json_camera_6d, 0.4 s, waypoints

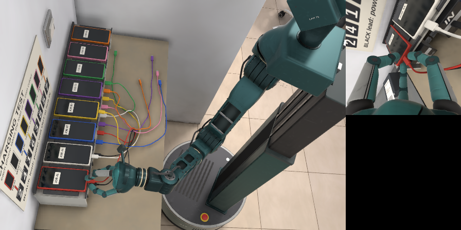R -263 212 1082, -94 14 30, 33 49 81, 22, tips 0 -18 152, 17 10 153, -17 10 153. Base. Camera 1228, 17 -47 -87
{"arm": {"position": [-0.263, 0.212, 1.082], "rotation": [0.037, -0.861, 0.508, 0.332, 0.490, 0.806], "gripper": 0.022, "thumb": [0.000, -0.018, 0.152], "index": [0.017, 0.010, 0.153], "middle": [-0.017, 0.010, 0.153]}, "base": [0.000, 0.000, 0.000]}

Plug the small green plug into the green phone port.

{"arm": {"position": [-0.248, 0.207, 1.071], "rotation": [0.038, -0.861, 0.508, 0.332, 0.490, 0.806], "gripper": 0.020, "thumb": [0.000, -0.018, 0.152], "index": [0.016, 0.009, 0.153], "middle": [-0.016, 0.009, 0.153]}, "base": [0.000, 0.000, 0.001]}
